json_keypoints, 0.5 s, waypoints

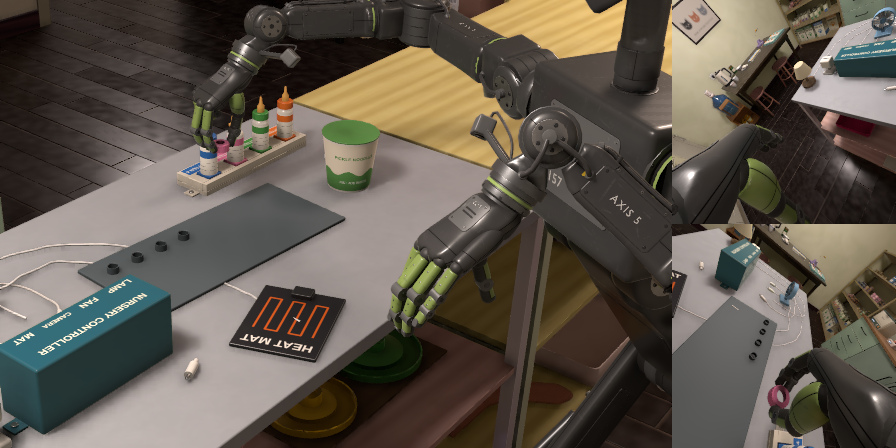R 454 -546 998, 2 1 -100, 97 22 2, 24, tips 15 26 124, 23 65 125, 7 65 126, -10 42 56, -22 42 51. L 482 267 1155, 0 0 -100, -100 0 0, 96, tips 15 12 123, 21 -106 124, 4 -106 125, -13 -107 122, -28 -104 102. Base. Camera 1067 1164 1840, -39 -78 -48, -90 43 4
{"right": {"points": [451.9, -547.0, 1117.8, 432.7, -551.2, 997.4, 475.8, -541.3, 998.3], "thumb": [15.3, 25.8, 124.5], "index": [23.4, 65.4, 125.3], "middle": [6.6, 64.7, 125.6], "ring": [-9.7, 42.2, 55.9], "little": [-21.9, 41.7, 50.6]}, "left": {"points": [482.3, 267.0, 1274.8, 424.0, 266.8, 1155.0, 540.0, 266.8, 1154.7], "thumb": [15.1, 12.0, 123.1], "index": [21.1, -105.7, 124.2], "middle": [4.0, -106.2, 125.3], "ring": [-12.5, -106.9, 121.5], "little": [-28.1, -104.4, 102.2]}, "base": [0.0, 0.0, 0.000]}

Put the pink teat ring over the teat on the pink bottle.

{"right": {"points": [374.1, -682.1, 1154.9, 363.2, -690.2, 1034.7, 387.7, -674.1, 1035.0], "thumb": [16.3, 43.6, 119.5], "index": [22.4, 57.5, 123.2], "middle": [6.0, 55.5, 122.2], "ring": [-9.8, 42.4, 55.7], "little": [-21.6, 41.7, 50.6]}, "left": {"points": [482.5, 267.1, 1274.6, 424.2, 266.9, 1154.7, 540.2, 267.0, 1154.5]}, "base": [0.1, 0.0, 0.001]}
